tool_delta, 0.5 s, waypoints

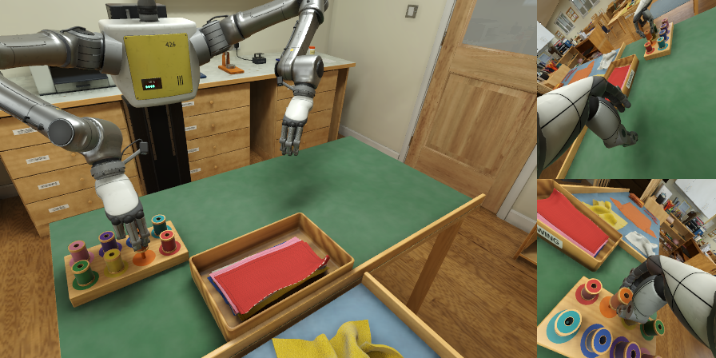R -277 496 505, 0 100 0, 54 0 -84, 26, tips 15 27 134, 25 70 136, 7 68 135, -11 47 60. L 80 424 837, 0 100 0, 30 0 95, 50, tips 13 -18 134, 25 -84 135, 7 -83 135, -11 -84 131. Base. Camera 1360, 2 55 84, 100 -4 0

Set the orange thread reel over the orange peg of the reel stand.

R500500512500500501486t499517496i499490497m500494498r500500500 L500500500500500500499t500500500i500500500m500499500r500499500 B499499500
